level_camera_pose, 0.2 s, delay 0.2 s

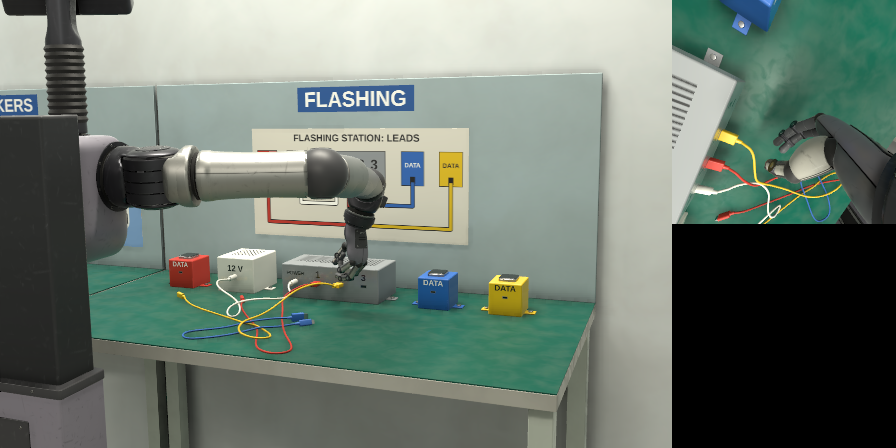R 0 355 1697, -59 59 55, 33 80 -51, 18, tips 12 24 105, 20 55 105, 6 55 106, -8 33 55. Base. Camera 452, 0 15 99, 100 2 0
R500589674441559555533580449018t500500500i500500500m500500500r500500500 B500500500

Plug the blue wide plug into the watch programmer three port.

R488586665466582545543557429019t500500499
